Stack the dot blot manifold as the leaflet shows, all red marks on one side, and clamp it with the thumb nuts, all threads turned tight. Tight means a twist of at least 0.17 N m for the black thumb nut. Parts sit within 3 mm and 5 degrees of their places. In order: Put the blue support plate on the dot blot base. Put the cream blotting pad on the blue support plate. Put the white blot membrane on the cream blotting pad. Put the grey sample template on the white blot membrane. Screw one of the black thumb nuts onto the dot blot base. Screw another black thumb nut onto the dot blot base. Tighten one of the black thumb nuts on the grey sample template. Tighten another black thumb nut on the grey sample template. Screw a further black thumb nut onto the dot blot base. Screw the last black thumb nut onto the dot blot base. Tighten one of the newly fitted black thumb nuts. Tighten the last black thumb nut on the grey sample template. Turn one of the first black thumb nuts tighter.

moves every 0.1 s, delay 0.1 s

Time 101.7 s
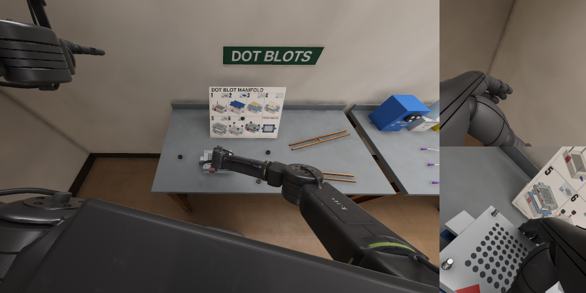C556 R494674346497600499499501600081t514477597i519600597m504599600r490599597l477591583e556600287 L414544348510545589600496491081t513510603i518411604m503410605r489410602l476412586e391500251

R501464499t499494495i500507495m500508494r500507495l500508493
R501462498t498493493i499509493m499509492r500508493l498512489
R500473498m499509492r500507494
R500485499r499506495
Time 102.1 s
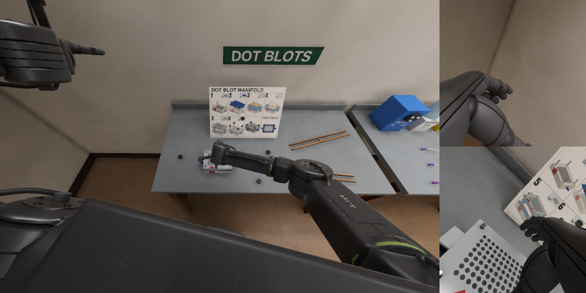C556 R494662346497600499499501600081t513469590i518609591m504608593r490607591l476601575e561596289 L414544348510545589600496491081t513510603i518411604m503410605r489410602l476412586e391500251

Rt499499499
Rm500501500l499503496
Rr500501499
hold
Rt500502502i500497503m500499501r500499501
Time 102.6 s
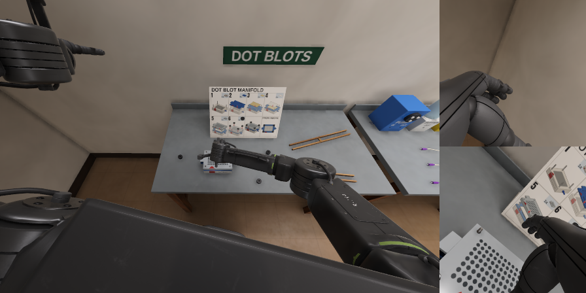C556 R494661346497600499499501600081t512469589i518610590m503611591r489611588l475604571e561596289 L414544348510545589600496491081t513510603i518411604m503410605r489410602l476412586e391500251

Rt500508507i501492508m501494505r500479509l500495505
Rt501514511i502485512m501488510r500443503l503466517
Rt502517511i502484511m502485511r501431480l506437504
Rt502513508m501484510r502446460l507436475
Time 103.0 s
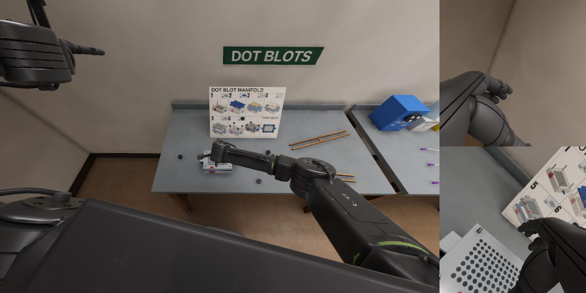C556 R494661346497600499499501600081t513481599i520597601m504601600r490558591l477570589e561596289 L414544348510545589600496491081t513510603i518411604m503410605r489410602l476412586e391500251

Rt502508504i500492503r502476465l505463464
Rt499504502i500496502l502490475
hold
R501498499t498503501i500493502m500497500r500500498l500500495
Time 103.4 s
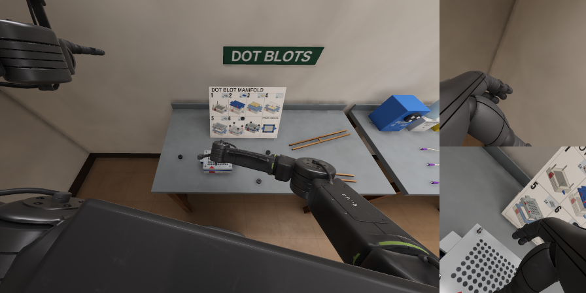C556 R494661346497600499499501600081t514489603i520590604m505590606r492534557l482533553e561596289 L414544348510545589600496491081t513510603i518411604m503410605r489410602l476412586e391500251

R503489499500498500500t499509501i500487501m500491499e506493504
R507480498500495500500t499512501i500486501m500488500e515488506
R521475497501489500500t500512501i500489500m500488500e533483504
R537477495501483500500t500512500i500489500m500488500e548481499
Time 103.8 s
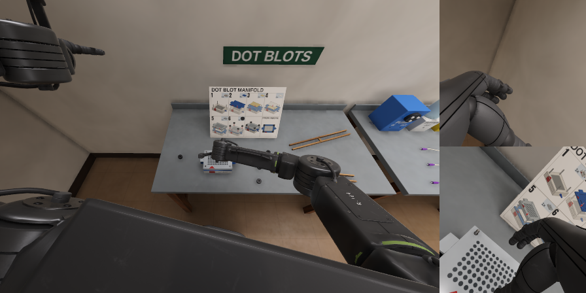C556 R496656346497600499493501600064t513500605i520575606m505578605r491534556l482533550e566593290 L414544348510545589600496491081t513510603i518411604m503410605r489410602l476412586e391500251

R552483494501481499500t500512500i500496500m500488500e559479492
R560490493500481499500t500504500i500496500m500495500e560479487
R563495492500483499500t500504500i500498500m500496500e558479482
R563499492500483500500m500499500e553478480
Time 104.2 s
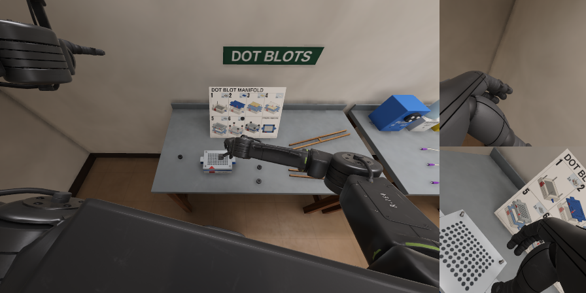C556 R514652344499600500472500596047t513509605i520568606m505569605r491534556l482533550e586586287 L414544348510545589600496491081t513510603i518411604m503410605r489410602l476412586e391500251

R563501492500484500500t500510499i500495499m500495499r500500498l501500499e548477479
R563504492500484500500t500500499i500499500m500499500r501500500l501500500e543476478
R562508492500484500500t500507499i500496499m500496499r500500499e536476480
R560514493500483499500t500497500i500502500m500501500r500500501l500500501
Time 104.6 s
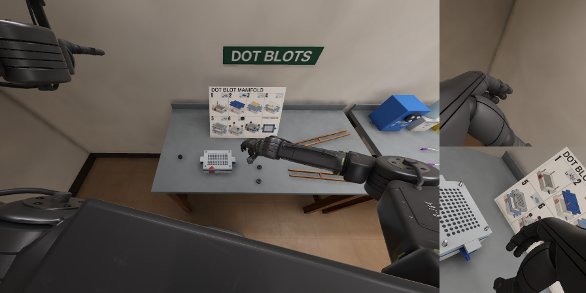C556 R536653342499600500453499589039t513514604i520565605m505566605r492534555l482533550e601578279 L414544348510545589600496491081t513510603i518411604m503410605r489410602l476412586e391500251

R553526493500483499500
R543536495500484499500
R528540497500489500500
R515538499
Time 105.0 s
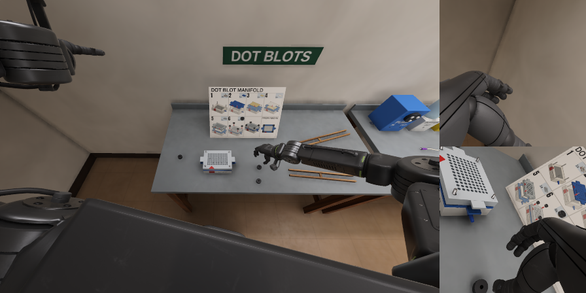C556 R551664341499600500438500578042t513512604i520567605m505566605r492534556l482533550e604573279 L414544348510545589600496491081t513510603i518411604m503410605r489410602l476412586e390500252

R506531499500498500500
R502524498500499499500
R500513498
R500506498
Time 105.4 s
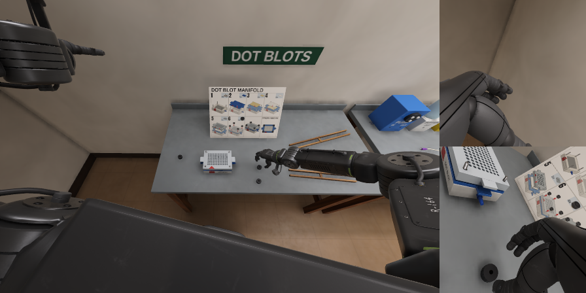C556 R553674340500600500436500577042t513512604i520567605m505566605r492534556l482533550e600576282 L414544348510545589600496491081t513510603i518411604m503410605r489410602l476412586e391500251

R500501499
hold
hold
R500508499
R500516499
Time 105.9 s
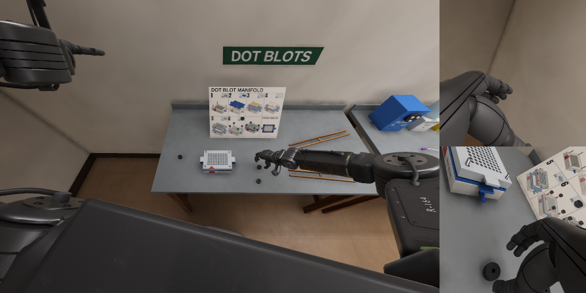C556 R553674341500600500436500577042t513512604i520567605m505566605r492534556l482533550e599577282 L414544348510545589600496491081t513510603i518411604m503410605r489410602l476412586e390500251

R499522499
R499521500
R499518499
R500514499t500503500i500497500m500498500
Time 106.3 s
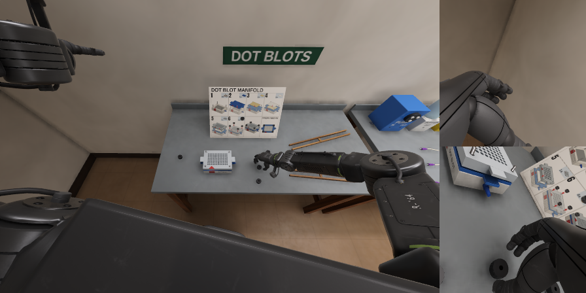C556 R553681341500600500436500577042t513512604i520567605m505566605r492534556l482533550e593579286 L414544348510545589600496491081t513510603i518411604m503410605r489410602l476412586e390500251

R500510499t500505500i500495500m500496500
R500506499t500505500
Rt500504500i500495500m500496500
Rt500504500i500496500m500496500
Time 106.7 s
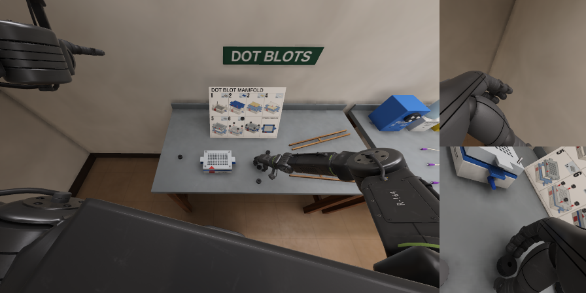C556 R553685341500600500436500577034t513517604i520562605m505563605r492534556l482533550e590581287 L414544348510545589600496491081t513510603i518411604m503410605r489410602l476412586e391500251

Ri500496500m500496500
Rt500503500i500496500m500496500
Rt500503500i500496500m500496500
Rt500504500i500496500m500496500
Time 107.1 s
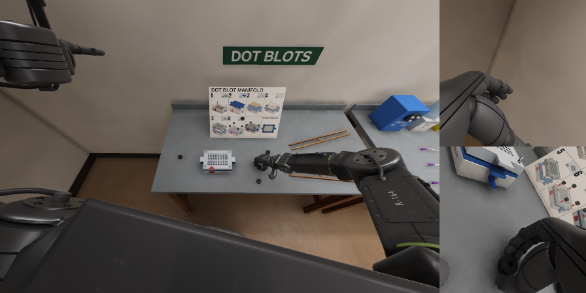C556 R553685341500600500436500577025t513520604i520557605m505558605r492534556l482533550e590581287 L414544348510545589600496491081t513510603i518411604m503410605r489410602l476412586e391500251

Ri500496500m500496500
Rt500504500i500495500m500496500
Rt500499500i500501500m500496500
Ri500501500m500498500
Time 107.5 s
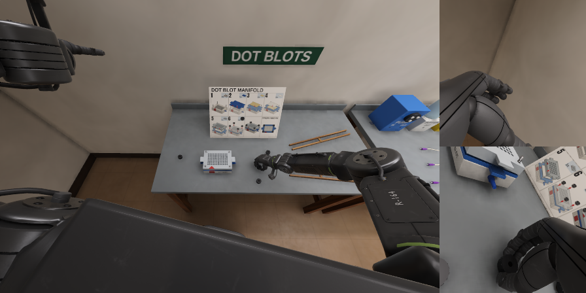C556 R553685341500600500436500577020t513522605i520554606m505554605r492534556l482533550e590581287 L414544348510545589600496491081t513510603i518411604m503410605r489410602l476412586e391500251

Rt500506499i499497499
R500500498t501512498i499494499m500498499r500500498l500500498
Rt500509498i499495499m500499499
Rm500498499r500500497l501500498
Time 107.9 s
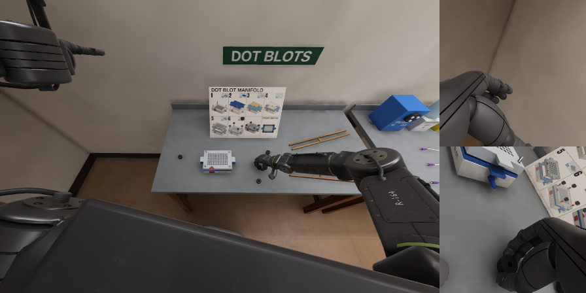C556 R553685341500600500436500577018t513523605i520554605m505553605r492534555l482533549e590581287 L414544348510545589600496491081t513510603i518411604m503410605r489410602l476412586e391500251

Rt501508498m500497499l501500498
Ri500495499r500500498
Rr500500498l500500498
Rr500500498l500500498
R500498498t501509498r500500498
R500495498i499494498m500496498r500500498l500501498
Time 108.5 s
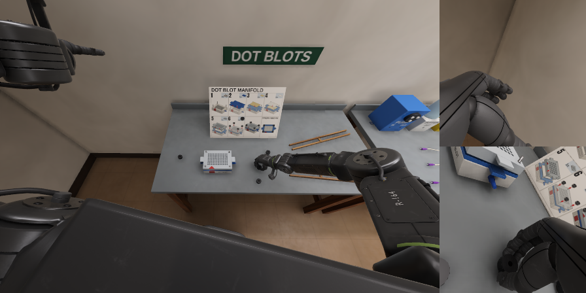C556 R553685341500600500436500577018t513523604i520554606m505553605r492533551l482533546e591581287 L414544348510545589600496491081t513510603i518411604m503410605r489410602l476412586e391500251

R500490498r500500498
R499484499r500501498l500501498
R500478498t501510497
R499470498m500497499l500501499
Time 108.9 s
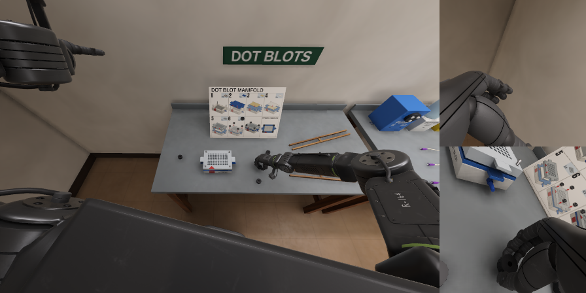C556 R553682341500600500436500577018t513523604i520553605m505553604r492534548l482534544e595580284 L414544348510545589600496491081t513510603i518411604m503410605r489410602l476412586e391500251

R499463498503500501500t502511497r500501499
R499459497506500502500
R500463497511500503500t502511497i499493498m500496498
R500472496516500504500r499501499
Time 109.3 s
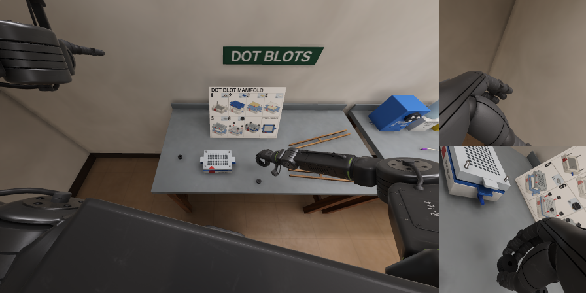C556 R553669340499600504436497577018t513523604i520554605m505553605r492535547l482535543e605579275 L414544348510545589600496491081t513510603i518411604m503410605r489410602l476412586e391500251

R501481496519500505500
R501487496521500506500m500496499
R502490496521500506500
R501492496521500505500
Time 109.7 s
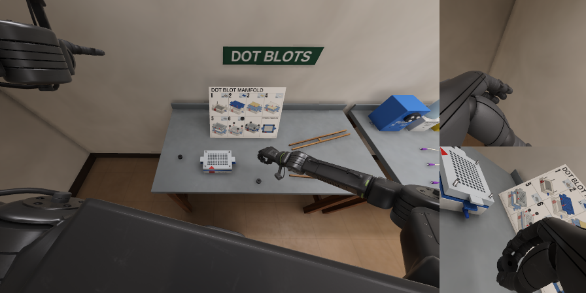C556 R552662341494597525437477574018t513523604i521554605m505553605r491536547l482535543e610589260 L414544348510545589600496491081t513510603i518411604m503410605r489410602l476412586e390500252

R501493496521500505500
R501494496522500505500
R501495496522500505500
R501496496522500505500
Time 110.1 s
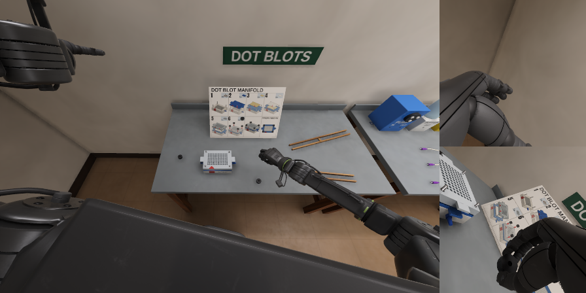C556 R553659341488587548439456565018t513523604i521554605m505553605r491536547l482535543e607601246 L414544348510545589600496491081t513510603i518411604m503410605r489410602l476412586e390500252

R501497496520500505500
R500499496517501504500
R500500496513501504500
R500500497510501503500
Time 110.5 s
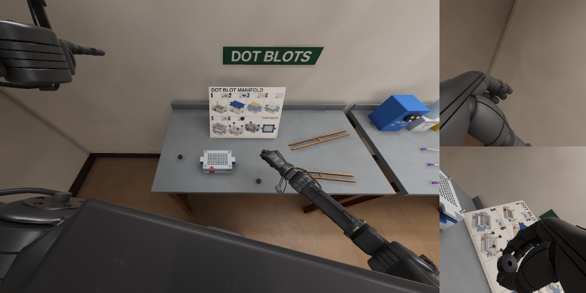C556 R553657341484574566442439554018t513523604i521554605m505553605r491536547l482535543e600610237 L414544348510545589600496491081t513510603i518411604m503410605r489410602l476412586e390500252

R500500498507500502500
hold
hold
hold
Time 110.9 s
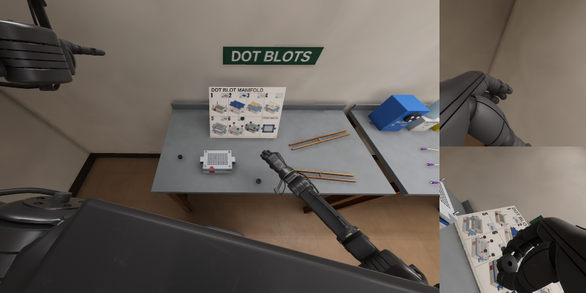C556 R553657341483568571443434549018t513523604i521554605m505553605r491536547l482535543e597612235 L414544349510545589600496491081t513510603i518411604m503410605r489410602l476412586e391500252

hold
L500501498500500499500
L500506499500499493500e498503500
L499518499500497481500e495507500
R500499499 L499532500500494466500e490513499
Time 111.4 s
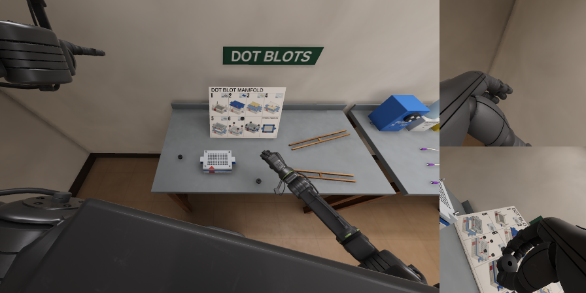C556 R553657340482568571443434549018t513523604i521554605m505553605r491536547l482535543e597612235 L414545349511544589599492491081t513510603i518411604m503410605r489410602l476412586e390501252

L501546499499490450500e485519499
L506557497498485435500e482525499
L513564495497478421500e480530500
L521566493494470410500e479535501
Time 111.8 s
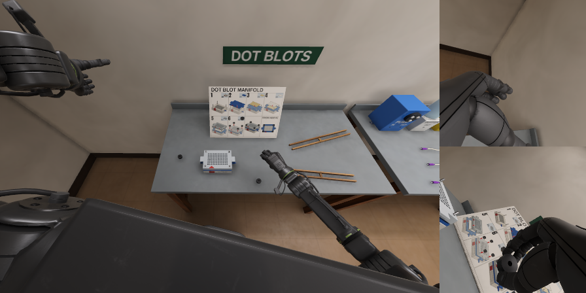C556 R553657340482568571443434549018t513523604i521554605m505553605r491536547l482535543e597612235 L415561349524533591577436503081t513510603i518411604m503410605r489410602l476412586e384509252

L529563492489462402500e479539504
L536557492483456396500e480542506
L539549494477451394500e482543509
L538540497472450394500e485544512
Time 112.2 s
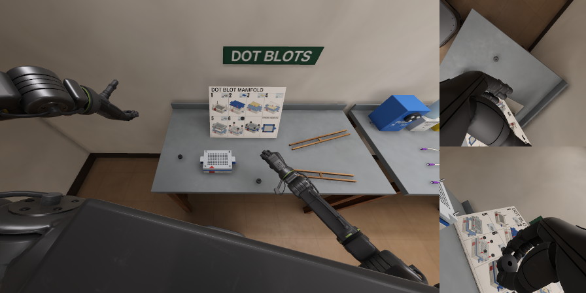C556 R553657340482568571443434549018t513523604i521554605m505553605r491536547l482535543e598612235 L425582347511522597465410524081t513510603i518411604m503410605r489410602l476412586e377523253

L534531501469451398500e489543514
L528525504468454404500e490541514
L520520506468458412500
L513517507472464422500
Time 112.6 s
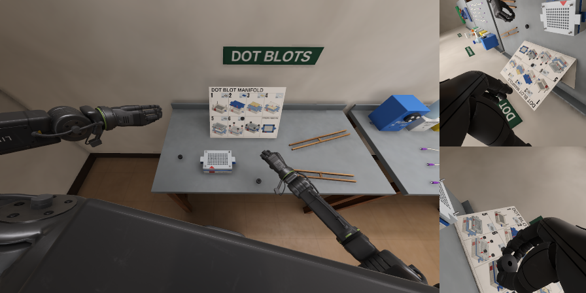C556 R553657340483568571443434549018t513523604i521554605m505553605r491536547l482535543e598612235 L435594347500552585401510494081t513510603i518411604m503410605r489410602l476412586e374537258

L506515507476470434500
L501513506482475448500
L498510504487481462500
Rt503511497 L498506501492488477500e499512503
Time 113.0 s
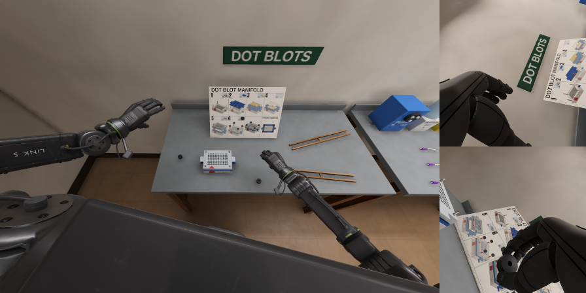C556 R553657340483568571443434549018t513523604i521554605m505553605r491536547l482535543e597612235 L438600350519567571443567453081t513510603i518411604m503410605r489410602l476412586e373545263

L499502500496495489500e500507501
L500500499499498496500
hold
hold
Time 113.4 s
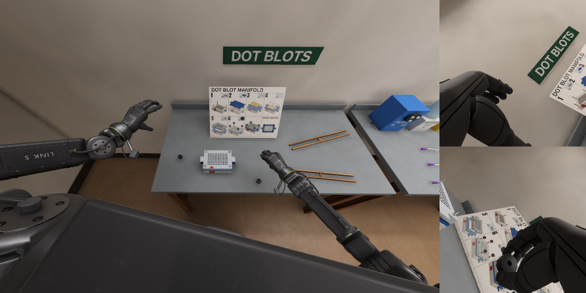C556 R553657340483568571443434549018t514523604i521554605m505553605r491536547l482535543e597612235 L437601350524568570457572445081t513510603i518411604m503410605r489410602l476412586e373547263

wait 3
L501499498
Rt500511497 L501498497
hold
hold
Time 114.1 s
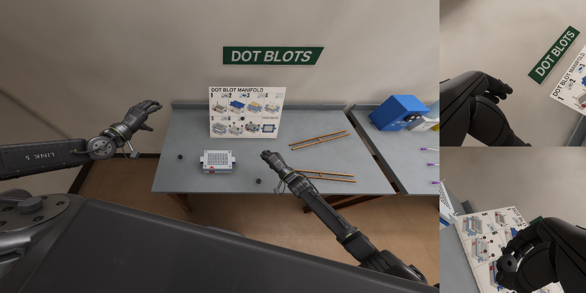C556 R553657340483568571443434549018t514523604i521554605m505553605r491536547l482535543e597612235 L437601350524567570457572445081t513510603i518411604m503410605r489410602l476412586e373546263

hold
hold
Lr500501500
Li501500500m501500500r500517501l501507503
Li502500500r501544490l503531505
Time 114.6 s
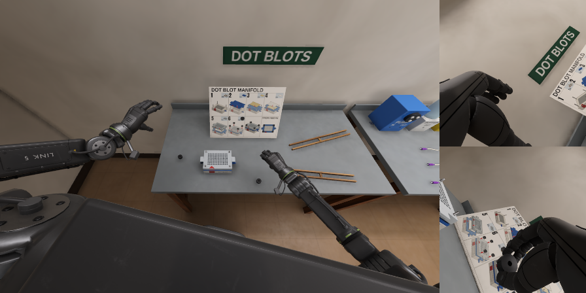C556 R553657340483568571443434549017t513523604i521554605m505553605r491536547l482535543e597612235 L437601350524567570457572445081t513510603i518411604m504410605r489414603l477414587e373546263

Lm502500500r502553464l506551489
Lr502538456l505546465
Ll505524460
Ll501504475
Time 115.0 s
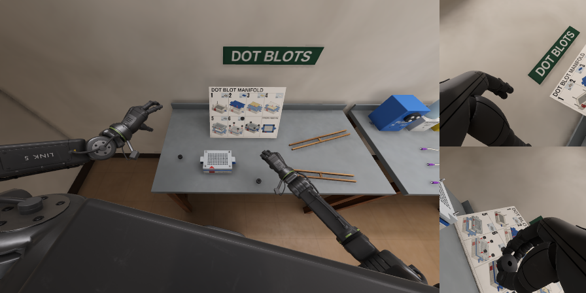C556 R553657340483568571443434549017t513523604i521554605m505553605r491536547l482535543e597612235 L437601350524567570457572445081t513510603i520411604m505410605r492467561l483468560e373546263

Ll500499491
L501500499500501501500t500498501i500505501m500503500r500499496
L501501499498502503500t500492501i500511501m500508500r500499497
L501505500495504506500t500489501i500514501m500512500l500500499
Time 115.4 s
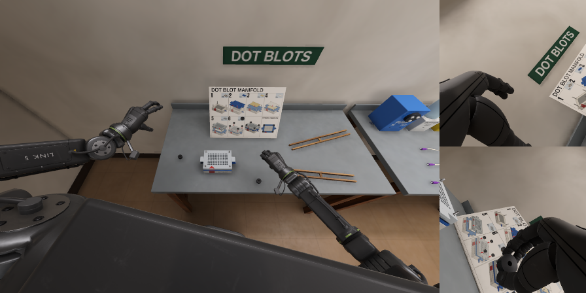C556 R553657340483568571443434549017t513523604i521554605m505553605r491536547l482535543e597612235 L437601350524568569456571445080t513508604i520417605m505414605r492467556l483467551e373546263

L501513501492506509500t500488501i500512500m500512500
L502523502489508512500t500488500i500511500m500512500
L503534504488510513500t500488500i500504500m500511500
L503543504487511513500t500496500i500504500m500505500
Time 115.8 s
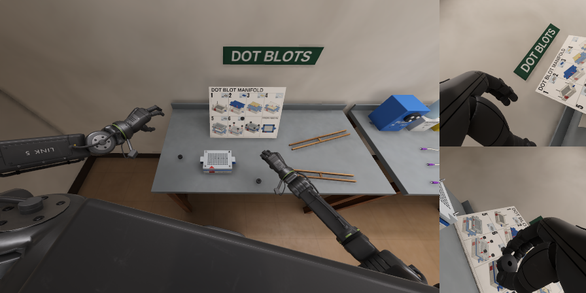C556 R553657340483568571443434549017t513523604i521554605m505553605r491536547l482535543e597612235 L438608351520578559443558442051t513493605i520430606m505429605r492466556l482467550e373548265

L503550505487511513500t500496500i500503500m500505500
L503555505486511512500t500497500i500502500m500502500
L503558506486511512500t500486498i500506499m500506498r500500498l500500498
L504559506486512511500t500498500i500501500m500501500r500500499l499500500
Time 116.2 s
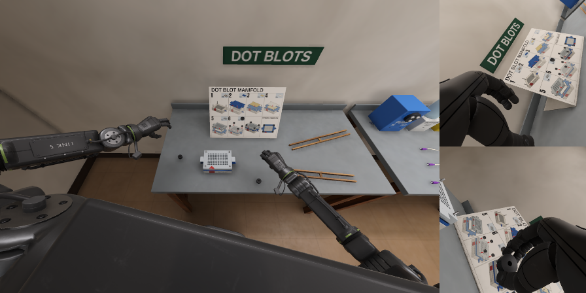C556 R553657340483568571443434549017t513523604i521554605m505553605r491536547l482535543e597612235 L439627352515589543428540443041t513487604i520434605m505434605r492467555l482467550e376556273

L503559506487512511500l500500501e516526533
Ri498492497 L503559505487512510500r500500501l500500501e520525536
L502559506486512510500e523527535
L503559506486513509500e527529535
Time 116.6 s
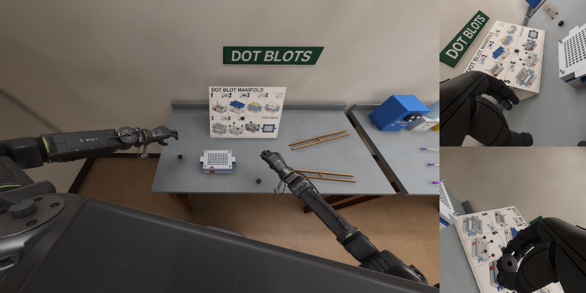C556 R553657340483568571443434549018t513523604i520553605m505553605r491536547l482535543e597612235 L440648354510596526416522450041t513487605i520434606m505434605r492467555l482467550e382566285

L503557506485513509500e530532532
L503552505486513508500
L502541504487511507500
L502530503489509506500
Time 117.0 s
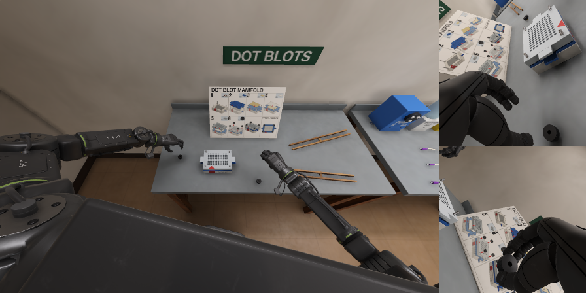C556 R553657340483568571443434549018t513523604i520553605m505553605r491536547l482535543e597612234 L441667356503600508408506461041t513488605i520434606m505434605r492467555l482467550e392577295

L501521501492506504500
L501515500495504503500
L501509499498502501500
hold
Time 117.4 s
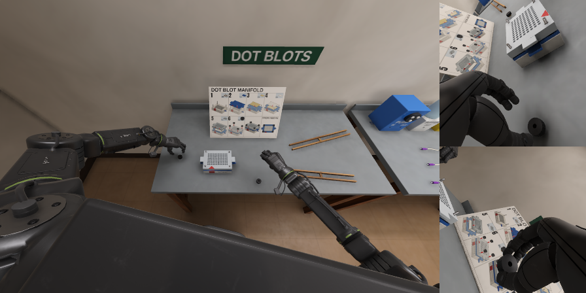C556 R553657340483568571443434549018t513523604i520553605m505553605r491536547l482535543e597612234 L441673356500600500406500466041t513488605i520434606m505434605r492467555l482467550e398581299

L500500499
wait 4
L500499500
hold
hold
